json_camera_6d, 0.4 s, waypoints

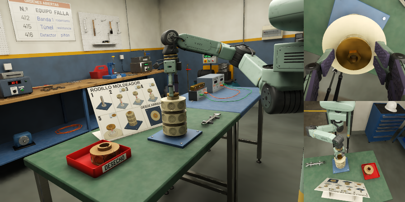R 99 -45 991, 8 97 22, 26 -23 94, 66. Base. Camera 1213, -8 -97 -22
{"arm": {"position": [0.099, -0.045, 0.991], "rotation": [-0.961, 0.018, 0.274, 0.263, -0.232, 0.936], "gripper": 0.066}, "base": [0.000, 0.000, 0.000]}

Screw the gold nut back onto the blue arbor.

{"arm": {"position": [0.099, -0.045, 0.991], "rotation": [-0.785, 0.198, -0.587, -0.615, -0.125, 0.779], "gripper": 0.066}, "base": [0.000, 0.000, 0.000]}
